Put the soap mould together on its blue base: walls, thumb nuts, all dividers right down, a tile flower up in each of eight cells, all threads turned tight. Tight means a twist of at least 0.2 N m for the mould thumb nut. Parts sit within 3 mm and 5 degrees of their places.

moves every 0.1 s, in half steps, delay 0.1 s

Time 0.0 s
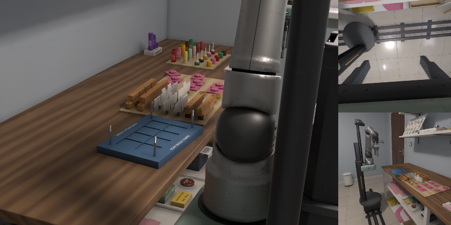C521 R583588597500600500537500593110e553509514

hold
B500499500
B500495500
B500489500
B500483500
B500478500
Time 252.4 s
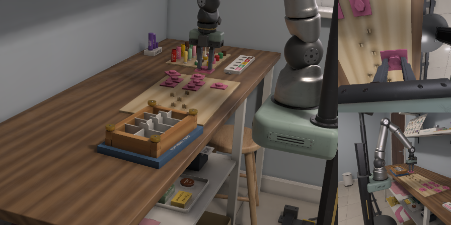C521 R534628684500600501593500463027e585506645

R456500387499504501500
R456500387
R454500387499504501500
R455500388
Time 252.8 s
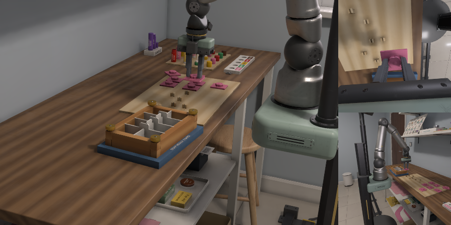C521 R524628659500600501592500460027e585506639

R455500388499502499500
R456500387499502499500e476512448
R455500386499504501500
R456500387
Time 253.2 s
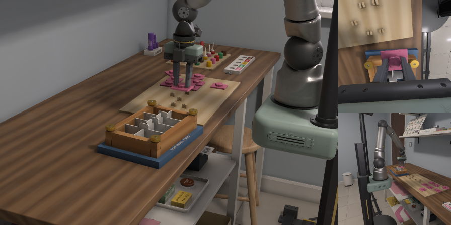C521 R514628633500600500591500458027e580508629

R453500390500502500500
R455500388500502500500
R455500386499504501500
R455500388
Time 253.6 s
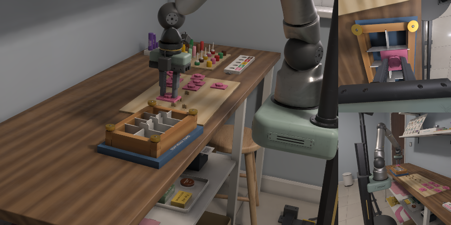C521 R504628608500600500590500456027e574513616

R456502390499502501500
R459506396500502500500
R468522420500502500500
R480538450
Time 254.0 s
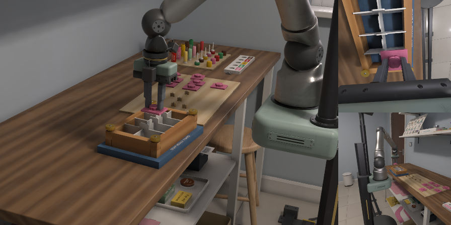C521 R495630586500600501589500455027e568522604

R491538479
R497530494
R500516500
hold
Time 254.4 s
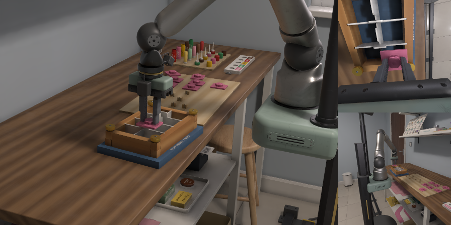C521 R494637583500600500589500455027e565525601

hold
R500506503
R500512503
R499514501
R499514501
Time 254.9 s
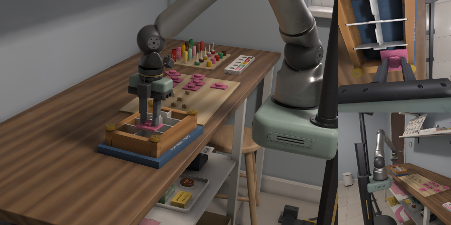C521 R494639584500600500589500455027e564526601

R500516500
R500516500
R500516500
R500518500
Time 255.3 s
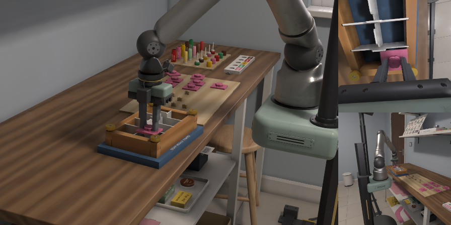C521 R493642584500600500589500455027e562527600

R500522500
R500526500
R500530500
R500532500
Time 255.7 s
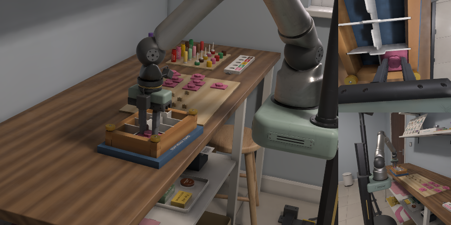C521 R493647584500600500589500455027e560530598

R500530500
R500524500
R501518501
R501512501
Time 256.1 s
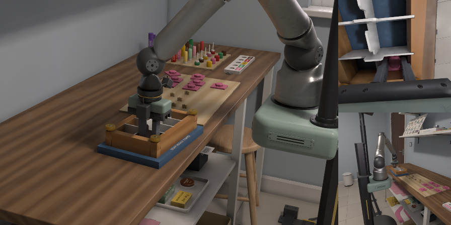C521 R493654584500600500589500455027e557533597

R500508500
R499506499
hold
hold
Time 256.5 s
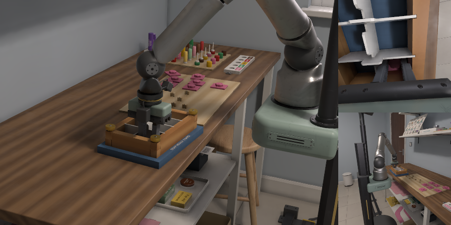C521 R493655584500600500589500455027e557533597

R500502500500502500510
R501502499500502500503
R501502499500500500500
hold
hold
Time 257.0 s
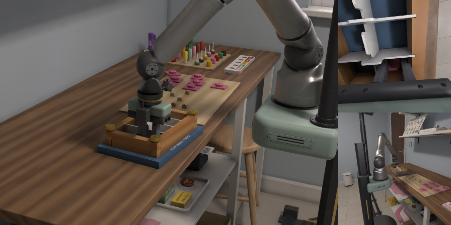C521 R493655584500600500589500454027e557533597

R500502500
hold
hold
R500472500
R500440500
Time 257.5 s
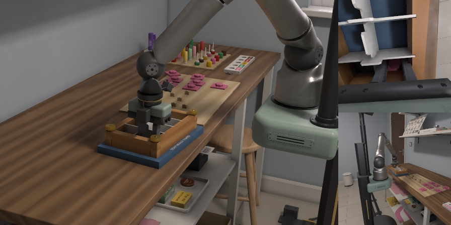C521 R494655584500600500589500454030e558532597

R501410504
R502396514
R513416551500498500500
R522450593
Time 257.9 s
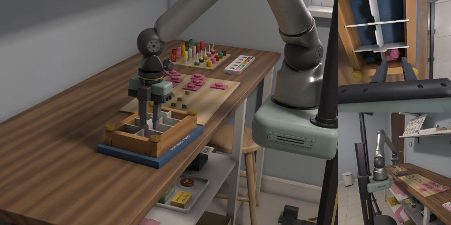C521 R494634586499600500589500455030e567522605

R525478617500498500500
R526494621501496499512
R528500620
R528500620500498500500
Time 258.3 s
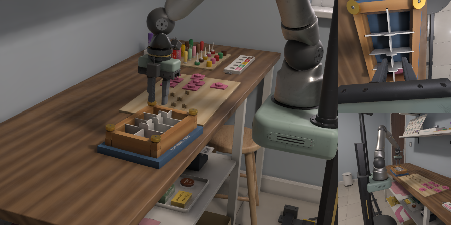C521 R500630612500600500590500457042e571514618

R529500621500498500500
R526500621500498500500
R526500621501496499500e505490540
R528500622e502494537
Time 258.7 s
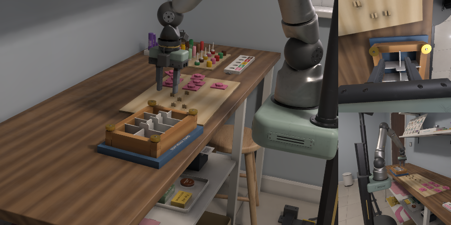C521 R506630639500600500591500458042e573511630

R528502620500498500500e499496540
R528500620500498500500
R526498621501498499500
R526500621501496499500
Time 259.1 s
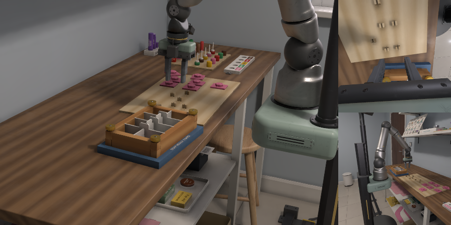C521 R513630666500600500592500460042e572510639

R526502621
R528500620500498500500
R528500620500496500500
R526500621
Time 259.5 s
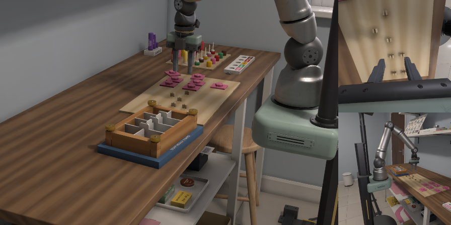C521 R519630693500600499593500462042e568512649

R526500621503498500500
R528504620501498501500
R527518612500498500500
R523534600501498499500
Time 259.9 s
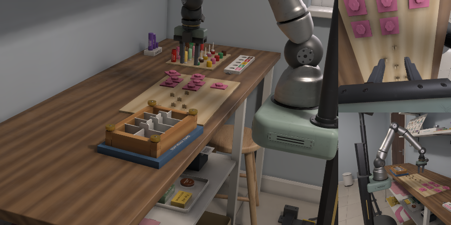C521 R525631720500600500593500464042e561517662

R513556557
R505570517
R500560500
R500538500
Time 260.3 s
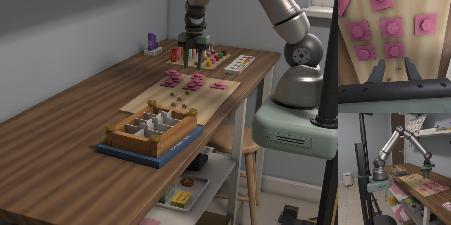C521 R528644730501600500594499465042e554524670

R500518500
hold
hold
hold
